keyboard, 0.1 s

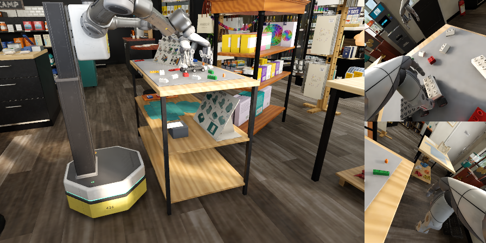R 93 176 1203, 0 100 0, 100 0 7, 55, tips 11 2 134, 16 100 136, 7 47 80, -11 44 71. L 13 240 1662, 0 100 1, -35 -1 94, 49, tips 11 -6 134, 16 -96 135, 7 -47 80, -11 -43 71. Base. Camera 1167, -1 38 92, 100 2 0

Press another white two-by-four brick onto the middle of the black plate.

L> d8 r6 w6 q1 z2
